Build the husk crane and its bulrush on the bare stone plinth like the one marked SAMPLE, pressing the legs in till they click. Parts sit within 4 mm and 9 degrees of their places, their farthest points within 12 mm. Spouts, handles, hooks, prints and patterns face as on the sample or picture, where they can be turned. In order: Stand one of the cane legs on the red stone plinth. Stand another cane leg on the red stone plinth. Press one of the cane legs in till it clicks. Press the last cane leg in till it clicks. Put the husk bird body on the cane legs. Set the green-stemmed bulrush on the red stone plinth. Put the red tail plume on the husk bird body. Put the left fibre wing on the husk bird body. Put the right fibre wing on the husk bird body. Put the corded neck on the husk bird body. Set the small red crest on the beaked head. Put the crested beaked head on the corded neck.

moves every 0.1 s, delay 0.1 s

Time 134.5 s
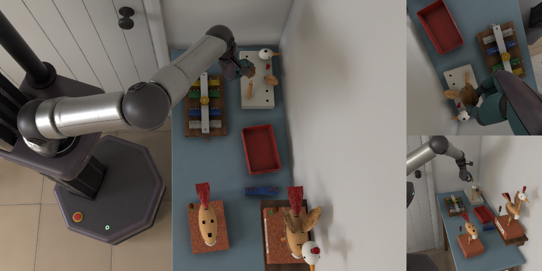C572 R534780401571556544461582458000t515537624i516557625m507545562r490542556l478542551e465684326

R493465473498483482500
R493469474498484483500
R494478481498488488500e475477487
R496488489499493493500
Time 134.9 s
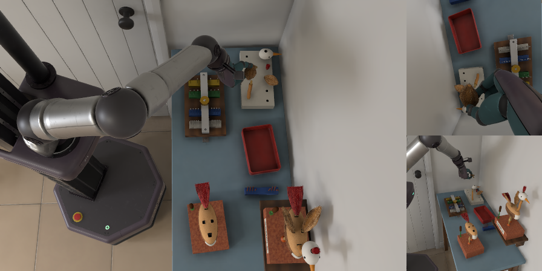C572 R533768393571543556486586452000t515537624i516557625m507545562r490542556l478542551e455674319

hold
hold
hold
hold
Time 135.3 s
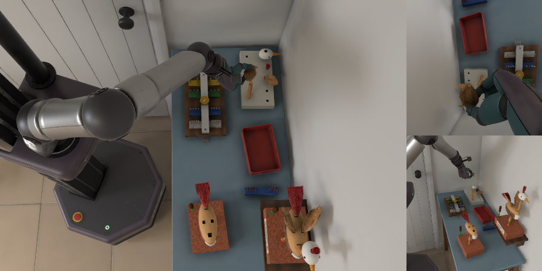C572 R532767392570540559492587451000t515537624i516557625m507545562r490542556l478542551e453673319

hold
R497493489499495495500
R495488479497489489500
R492486468496485485500
R490488464495483485500
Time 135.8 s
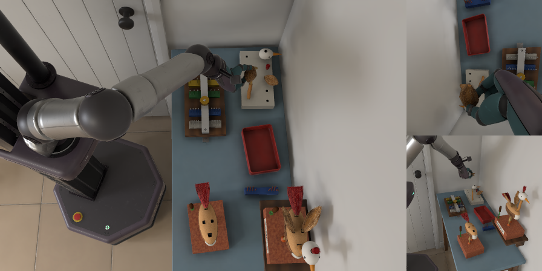C572 R532764388569537562500586449000t515537624i516557625m507545562r490542556l478542551e448669316

R490493463494483486500
R490497462493483487500
R490499462493483488500
R490500462493483488500
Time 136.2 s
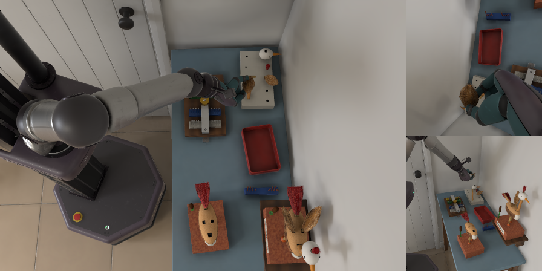C572 R529762377562531572524581446000t515537624i516557625m507545562r490542556l478542551e440666310

R490499462493484489500
R491499462492484489500
R491498462491485489500
R491499463490485489500
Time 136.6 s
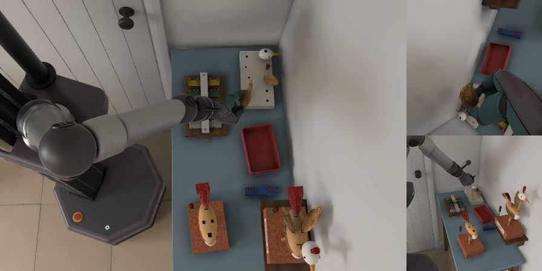C572 R526762365552530580543572445000t515537624i516557625m507545562r490542556l478542551e435670295

R492499462490485489500
R492498463489484490500
R492498463489484491500t502509497r500501500
R492498463487484491500
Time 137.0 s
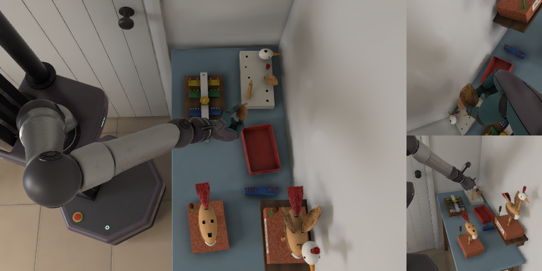C572 R524762353541534584560560447000t515537624i516557625m507545562r490542556l478542551e427674284

R492498463486484492500
R492498463485484492500
R492497464484483493500
R492498465484483494500
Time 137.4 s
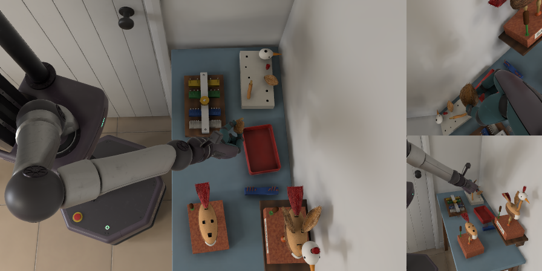C572 R521762342529544585574546451000t516537624i516557625m507545562r490543556l478542550e420674280

R492497466483483495500
R492498468482483496500
R492497469482483497500
R493497470481484497500
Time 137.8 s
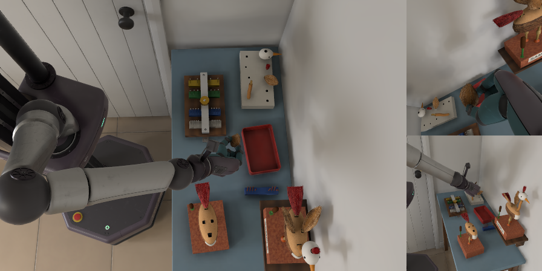C572 R518762330516559579585532458000t516537624i516557625m507545562r490543556l478542550e416672281

R493497471481484498500
R494497472481484499500
R494498473481484500500
R494499474481484501500
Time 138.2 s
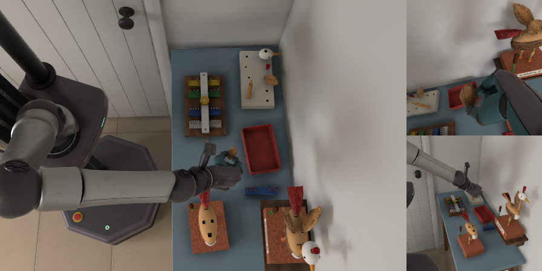C572 R516762321505574567592523469000t516537624i516557625m507545562r490543556l478542550e415669284

R494500474481484502500
R494502475481484503500
R494503475481485505500
R494505475481485506500
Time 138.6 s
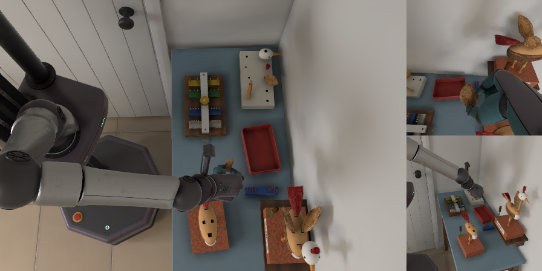C572 R514763311493586550596519481000t516537624i516557625m507545562r490543556l478542550e416667287

R494506476481485507500
R494508477481485507500
R495509477481485508500
R495511477482485509500
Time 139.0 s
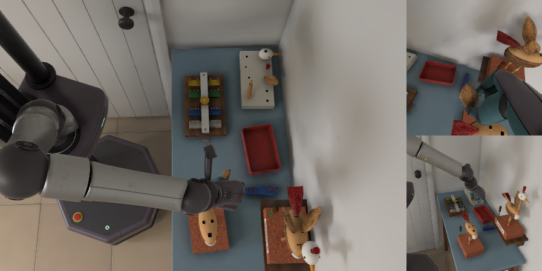C572 R512765303479593529597524493000t516537624i516557625m507545562r490543556l478542550e420665291

R495512477482486510500
R495513477482486510500
R495514479482486511500
R495515481483486512500
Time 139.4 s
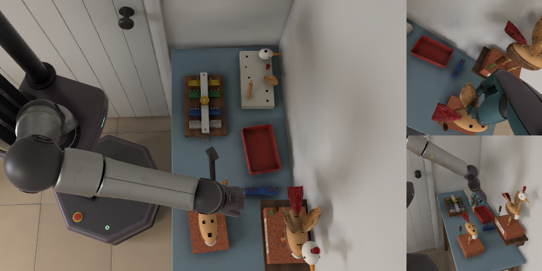C572 R510769294466594506594534503000t516537624i516557625m507545562r490543556l478542550e427666294

R495516483483486512500
R496518485484487511500
R496522487488491508500
R497526491
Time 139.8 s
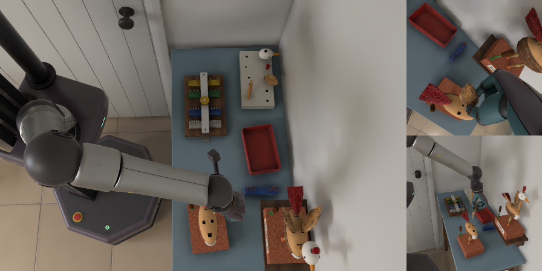C572 R509775288456588483588546509000t516537624i516557625m507545562r490543556l478542550e434669297

R497521494
R498512497
hold
hold
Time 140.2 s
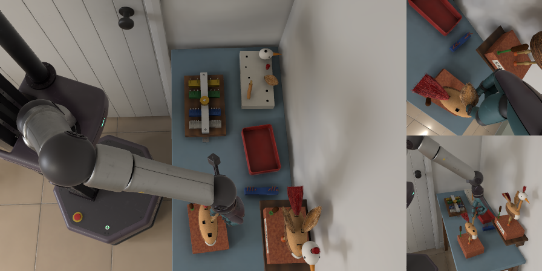C572 R508781286453586479587549509000t516537624i516557625m507545562r490543556l478542550e437671296

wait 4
R499500501
hold
hold
R499503500501501499500
R499506499502503497500
R499509499
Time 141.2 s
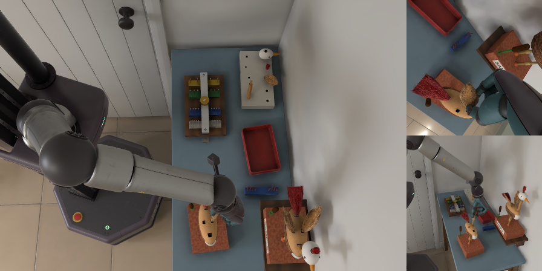C572 R508782286454586479587549509000t516537624i516557625m507545562r490543556l478542550e437671296

R499509499
hold
R499503500
hold
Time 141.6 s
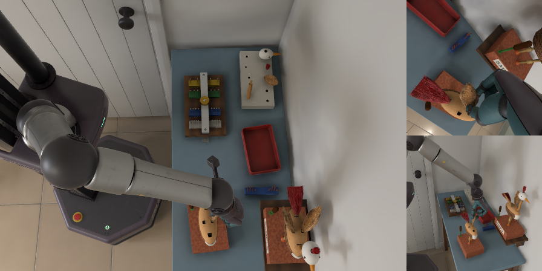C572 R508784286455587481588547508000t516537624i516557625m507545562r490543556l478542550e438672295

hold
hold
R499500498501500501500t502520492i504479491m500499502r500500501l501499501
R499500496503501503500t504535482i507466480r500499501l501499502
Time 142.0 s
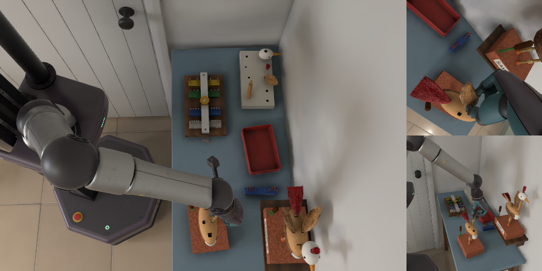C572 R508785286455587481588547508000t516538624i516557625m507545563r490543556l478542551e438672295

R500500493504501504500t506542473i509459471m500500501r500500501l500500501
R499500493505501504500t507542473i510460471r500500499
R499502494t507542473i510459471m500501499
R498505497t507541474i510458470l500500499
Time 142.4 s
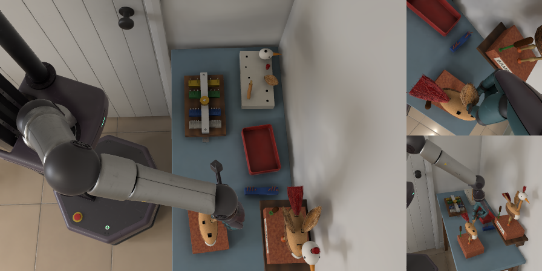C572 R509785284452586486586550509000t516540623i516557625m507545564r490543556l478542552e438675292

R497507498t506540475
R496508498
R496507498
hold
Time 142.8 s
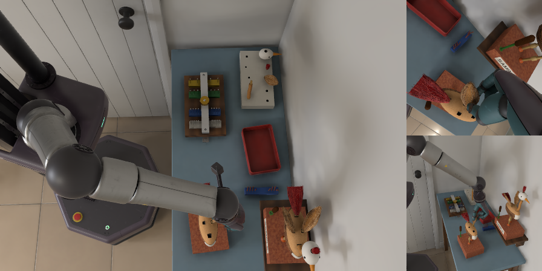C572 R509786284452586487586550510000t515540623i516557625m507545563r490543556l478542551e439676291

hold
R496503499
hold
hold
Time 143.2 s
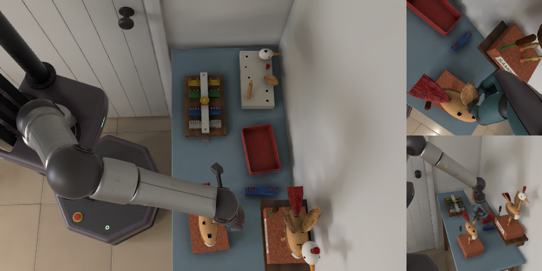C572 R509786284452586487586550510000t515540623i516557625m507545563r490543556l478542551e439676291

R495504499
R494505500
R494508500
R495511500
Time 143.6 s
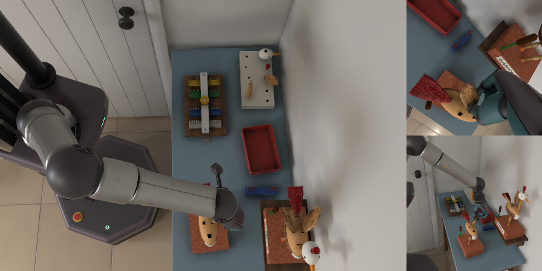C572 R508787284452586487586550510000t515540623i516557624m507545563r490543556l478542551e439676291

R496514499
R496514499
R496511499
hold
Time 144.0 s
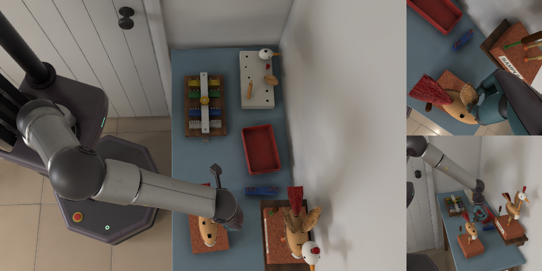C572 R508790284452587487586550510000t515540623i516557624m507545563r490543556l478542551e440677291

hold
R497503499t504532483i507466480
R499500500t501512496i502487496
Rt500499500i500501500
R500498501t500497500i499503500e500502498
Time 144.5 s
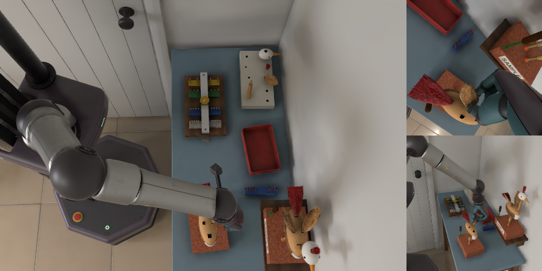C572 R509790284451586487586550510000t515538624i516557625m507545563r490543556l478542551e440677291

R504488503t500496500i499505500
R511476506t500492500i499507500m500498503r500500503l501498504
R519463514501501500500i499507500m500499503r500499504l500499503
R523457522503503500500t500495501i500502501m500499507r500498507l501498506
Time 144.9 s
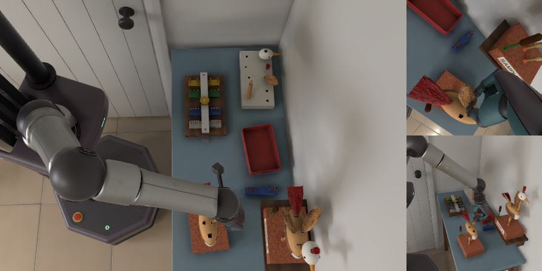C572 R510786285451586486586550510007t515532624i515564625m507544565r490542558l478540553e440676292

R524457533506505500500m500500504r500499504l500500503
R523460543509507500500r500500504l500500503
R522466551512509499500m499500502r500500502l500500502
R522472555513510499500r500500502
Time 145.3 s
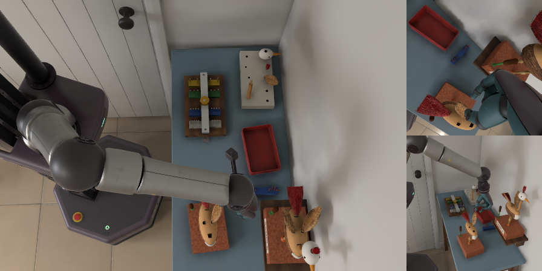C572 R518773296451587495586550508011t515529625i515565626m507544569r490541563l478540557e441674297

R523479557514510499500m500500502r500500502e511504506
R523485559514510499500m500500502r500499502l501500501
R523492560515511499500m500500502
R523496561515511499500m500500502
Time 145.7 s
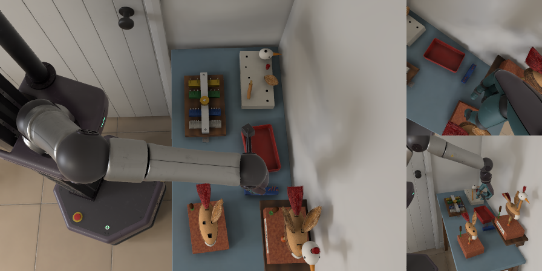C572 R526766315452587513588548506010t515529625i515565626m506543572r490540566l479539559e445675299

R524499562515512499500m500500502
R524500562515511499500
R524501562515511499500
R524500562515511499500
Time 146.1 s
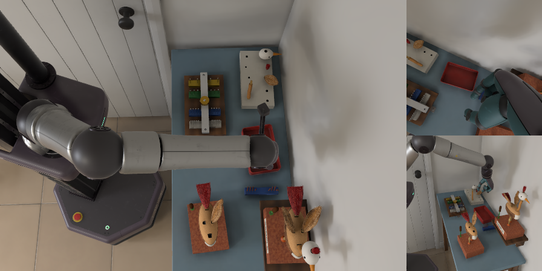C572 R534766336455583533588547502010t515529625i515565626m506543574r490540566l479539559e451678303

R524500562515512499500
R523500562515512499500e520516510
R522503561515511499500
R521506558514511498500
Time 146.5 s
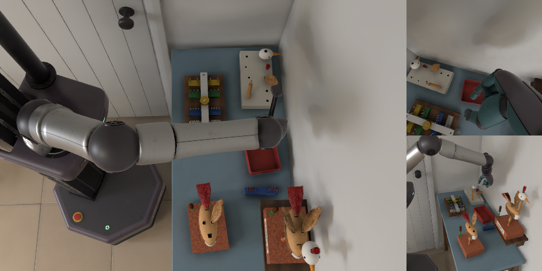C572 R542766357461576552589546499010t515529625i515565626m506543574r490540566l479540559e458683306

R520513554513510498500
R519519551512509498500
R517528545511508499500
R514536540510508499500
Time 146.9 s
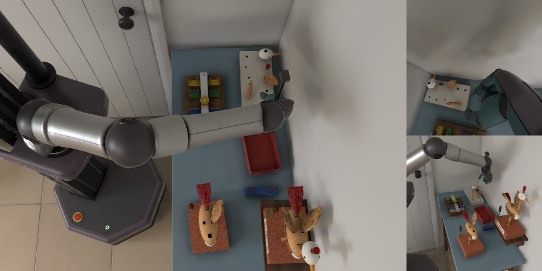C572 R549770375469568566589545496010t515529625i515565626m506543574r490540566l479540559e464690311

R512546534509507499500
R510553530508506499500
R509559526507505499500
R507563524506505499500
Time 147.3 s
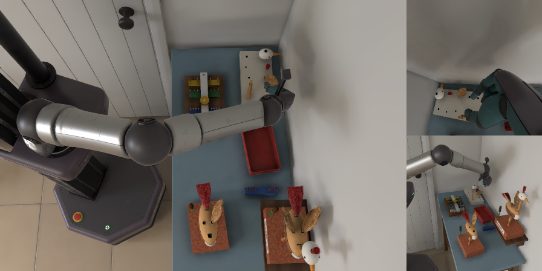C572 R554784387474562574589545494010t515529625i515565626m506543574r490540566l479540559e472703313

R507564523505505499500
R506565523505505500500
R507564523505504500500
R507563523505504500500
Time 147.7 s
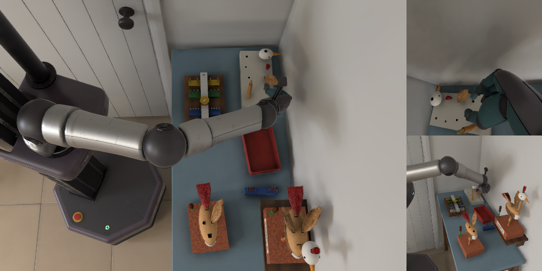C572 R557805395478557579589546492010t515529625i515565626m506543574r490540566l479540559e478720317

R507557525504503499500
R505549526503503499500
R503533520
hold
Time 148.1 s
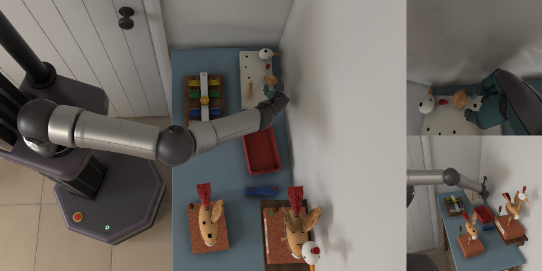C572 R559823403480553582589546492010t515529625i515565626m506543574r490540566l479540559e480737324

hold
hold
hold
R500500508
